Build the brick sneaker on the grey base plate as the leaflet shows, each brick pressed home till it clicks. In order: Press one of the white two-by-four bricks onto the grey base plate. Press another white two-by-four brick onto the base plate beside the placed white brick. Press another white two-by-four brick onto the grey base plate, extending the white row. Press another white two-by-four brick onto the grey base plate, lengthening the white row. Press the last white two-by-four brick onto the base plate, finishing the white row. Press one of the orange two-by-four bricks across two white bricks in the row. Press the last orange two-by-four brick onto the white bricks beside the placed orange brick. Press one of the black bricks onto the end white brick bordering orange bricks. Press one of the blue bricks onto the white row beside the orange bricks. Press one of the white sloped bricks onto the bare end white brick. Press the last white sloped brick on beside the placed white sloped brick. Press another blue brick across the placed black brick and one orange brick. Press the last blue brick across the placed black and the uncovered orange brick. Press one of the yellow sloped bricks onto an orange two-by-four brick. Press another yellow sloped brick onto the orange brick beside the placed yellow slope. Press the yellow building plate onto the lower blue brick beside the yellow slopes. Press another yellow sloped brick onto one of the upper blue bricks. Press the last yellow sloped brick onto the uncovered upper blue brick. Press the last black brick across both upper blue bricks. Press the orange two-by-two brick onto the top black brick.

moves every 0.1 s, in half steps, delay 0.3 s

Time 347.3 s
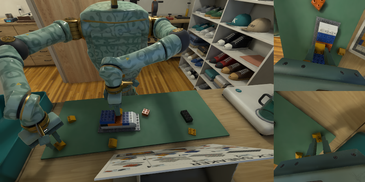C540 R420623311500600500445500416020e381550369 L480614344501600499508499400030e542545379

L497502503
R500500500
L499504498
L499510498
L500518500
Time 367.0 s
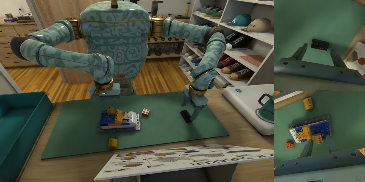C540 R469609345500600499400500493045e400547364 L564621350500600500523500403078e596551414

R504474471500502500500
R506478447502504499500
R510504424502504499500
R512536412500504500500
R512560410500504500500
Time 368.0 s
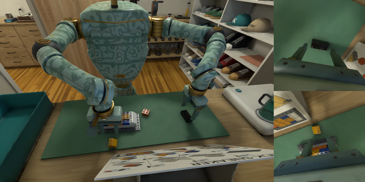C540 R473617319500600502400500498045e417551364 L564621350500600500523500403078e596551414

hold
hold
R500504500500500500475
R497510497
R497514497
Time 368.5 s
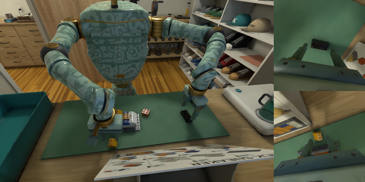C540 R474621316500600500400500499045e422555364 L564621350500600500523500403078e596551414

R500516500
R501514502
R500510500
hold
hold
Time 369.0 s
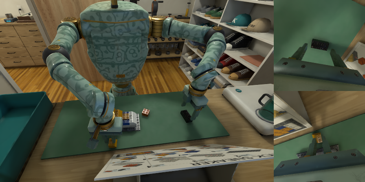C540 R474624315500600501400500499020e423556365 L564621350500600500523500403078e596551414

hold
R499498503500498500481
hold
hold
hold
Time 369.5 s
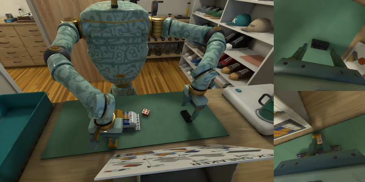C540 R474625315500600500400500499019e423557365 L564621350500600500523500403078e596551414

R500492500
R500482500
R500462504
R498438511
R496422529499498498500
R492420554499496498500
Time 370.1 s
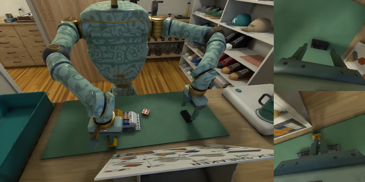C540 R474622315500600501400500498009e423556365 L564621350500600500523500403078e596551414

R487434573500494500500
R486452582503494501500
R488474571503496501500
R492492548
R496502525502498499500
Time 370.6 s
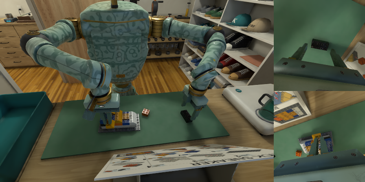C540 R471604327500600499400500495009e410544364 L564621350500600500523500403078e596551414

hold
hold
hold
R501506504499500503500 L502506499
R501516504500500504500 L502516499500498500500
R501522504 L502526499
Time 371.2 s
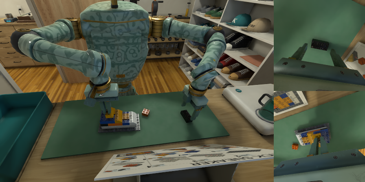C540 R470603336500600500400500493009e403542364 L564621350500600500523500403078e596551414

R500520504 L502530499
R497518503 L500524500
R496514501 L500514500
R501506502 L501508502
R504504505
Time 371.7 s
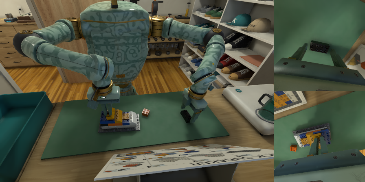C540 R470607337498600500400498493009e404544364 L565626350500600500524500403078e596554413

R500502504
R496504501500500500500 L498498501
R498514501
R499524503
R501522502
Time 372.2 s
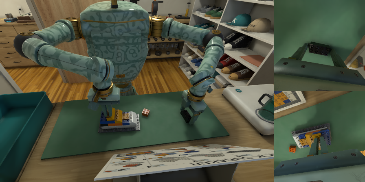C540 R470608337498600500400498493009e404545364 L565628350500600500524500403078e596555413

hold
R499510503
R499502503
hold
hold
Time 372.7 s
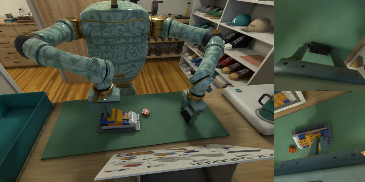C540 R470609337498600499400498493009e404545364 L564628350500600500524500403078e596555413

hold
hold
R500500500500500500500
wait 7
R500500500500500500536 L500500500500500500460
L500500500500500500460
L500498500500500500460
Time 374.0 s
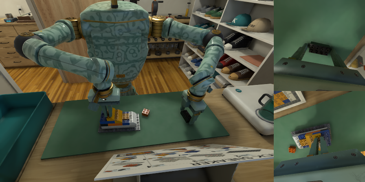C540 R470609337498600499400498493009e404545364 L565628350500600500524500403078e596555413

L500498500499500498490
L500498500499500498490
R499496503 L494492502500500500490
R499490503 L484482502
R485478506 L463462499500502500500
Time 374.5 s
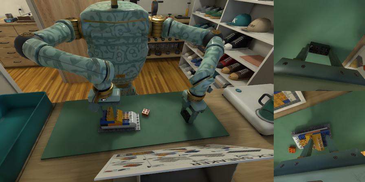C540 R470609337498600499400498493045e404545364 L565628350501600500524500403062e596555413

R466466513 L438442495
R443462519 L423428494500504500500
R420470525 L417428495500504500500
R407482530502500499500 L413432496502504499500
R401492532 L411436495502504499500
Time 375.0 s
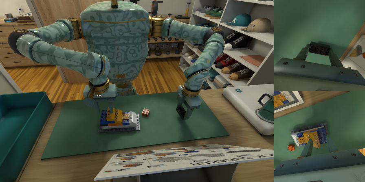C540 R465604338498600499400498493045e400543364 L555619349500600500523499403062e594551410

R401498532502500499500 L407450492500504500500
R401502532 L401470492500504500500
R405504531500500500500 L395488492500506500500
R410504529 L390496492501506502500
R431502521 L390498492499506503500
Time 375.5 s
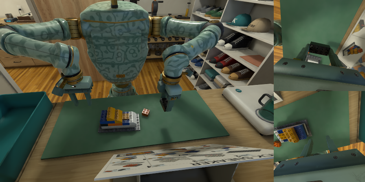C540 R440601346500600500400500493045e377540372 L531603346501600500519500402062e583542398

R458502513 L392500491498506501500
R481502507 L392500491
L392500491500504500500
L392498491499506503500e404494476
L392498491499506503500e402498483
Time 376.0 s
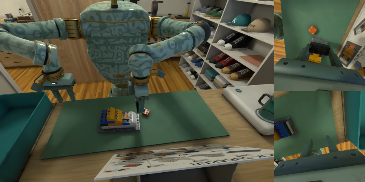C540 R423602351500600499400500493045e359541384 L502602343501600500514500401062e563540385

L397502491498504501500
L401510492498504501500
L423514492498504501500
L454516496
L480512499
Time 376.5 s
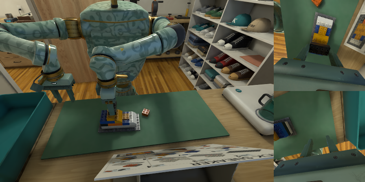C540 R422602351500600500400500493045e359541384 L473603340501600501509501400062e536540379

hold
L500500500
hold
hold
hold
hold
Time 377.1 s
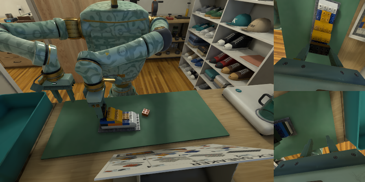C540 R422602351500600500400500493045e359541384 L464606339500600500508500400062e524543379

L503500501
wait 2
L501500502
L501506504
L501514504501502502500
L503520503
L503520503
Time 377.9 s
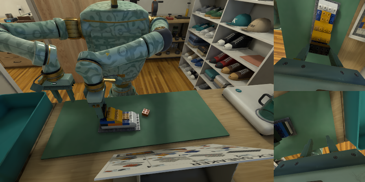C540 R422602351500600500400500493045e359541384 L464606339500600500508500400062e524543379

L501516504
L499512503
L502506499
L504502499
hold
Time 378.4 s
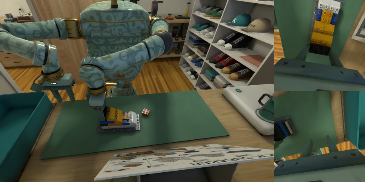C540 R422602351500600500400500493045e359541384 L465611340500600500507500400062e525546378

L501504504
L501516504
L501528502
L501528502
L501522502502500499500
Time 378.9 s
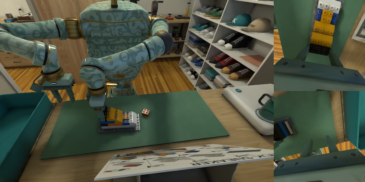C540 R422602351500600500400500493045e359541384 L465611339499600500507500400062e525547378

L501512502
L501502502
L501500502
hold
hold
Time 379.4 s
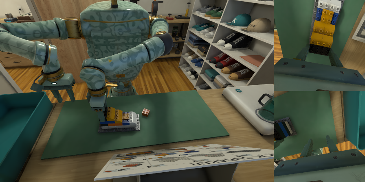C540 R422602351500600500400500493045e359541384 L465612339499600500507500400062e525548378

hold
L501500502502500499510
L501500502502500499509
hold
hold
L500498500
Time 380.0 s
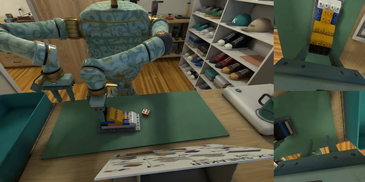C540 R422602351500600500400500493045e359541384 L465612339499600500507500400072e526548378

L500494500
L503486501
L508474504
L517466505500504500500
L539468513500512500500
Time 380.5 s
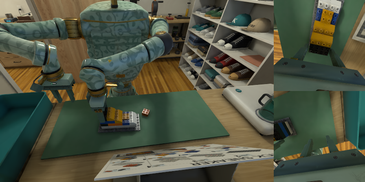C540 R422602351500600500400500493045e359541384 L465612339500600501507501400071e525547378

L565474521500518500500
L586484526500522500500
L597496530500526500500
L599504531500528500500e601498518
L597510532502528499500
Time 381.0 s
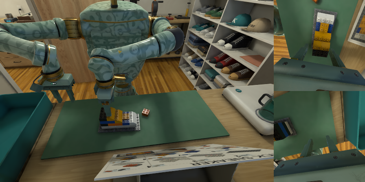C540 R422602351500600500400500493045e359541384 L475604343499600500498500400071e535543378

L592528530501526497500
L584546526501522497500
L579560524502522499500
L570562523500520500500
L549548516500514500500
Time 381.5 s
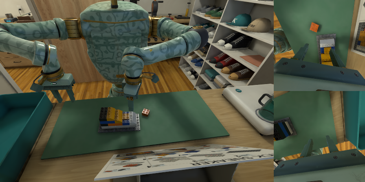C540 R422602351500600500400500493045e359541384 L500608351500600499474499404071e561544384

L527530509
L510514505500502500500
hold
hold
hold
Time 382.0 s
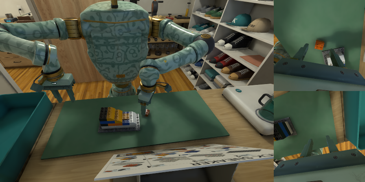C540 R422602351500600500400500493045e359541384 L514621355500600500462500408071e575554391

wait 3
L498498501
hold
hold
L500500500
L500500500500500500474
L500508500
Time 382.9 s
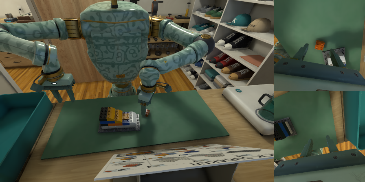C540 R422602351500600500400500493045e359541384 L513621355500600500462500408071e575554392

L500516500
L500526500
L500530500
L500524500
L499516503
hold
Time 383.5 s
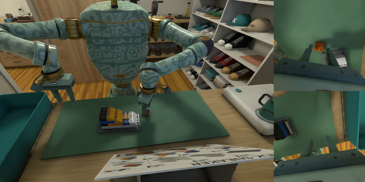C540 R422602351500600500400500493045e359541384 L513625355500600500462500408045e574556392

hold
hold
L502500499500500500460
L500500500500500500460
L501500502500500500469
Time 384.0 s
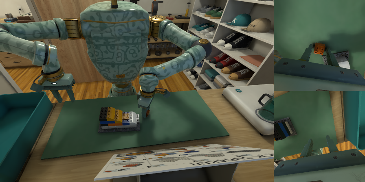C540 R422602351500600500400500493045e359541384 L513628355500600500462500408045e574559392

hold
L501494502
L501484502
L497466499
L490442497500498500500
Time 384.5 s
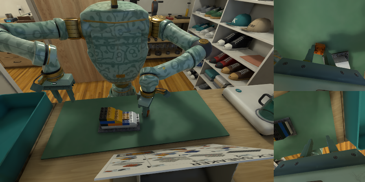C540 R422602351500600500400500493045e359541384 L513628355500600500462500408030e574559392

L476426494500494500500
L455422487499488498500
L436430483501482497500
L422438480502478499500
L416454476500476500500
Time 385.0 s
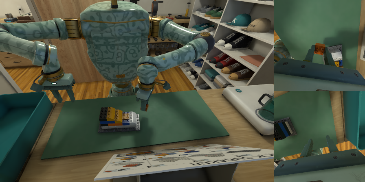C540 R422602351500600500400500493045e359541384 L510615354500600500465499406030e573552390

L409474474498476501500
L405490473498474501500
L402498472498474501500
L404502472498474501500
L411504473498476501500
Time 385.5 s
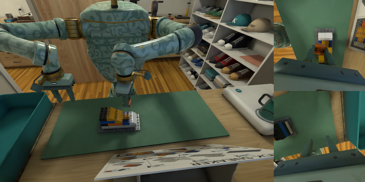C540 R422602351500600500400500493045e359541384 L488603347501600500485501401030e553541382

L430506479498480501500
L457504488499488503500
L481502494
hold
hold
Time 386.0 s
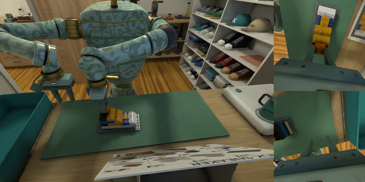C540 R422602351500600500400500493045e359541384 L466603340501600500506500400030e527541379

L501500502
hold
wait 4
L503506501
L503512501
L501514502
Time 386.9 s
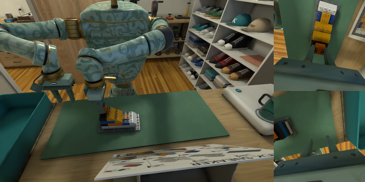C540 R422602351500600500400500493045e359541384 L465604339500600500507500400030e525542379

L499512503
L500508500
L504502499
L503500501
L501502504
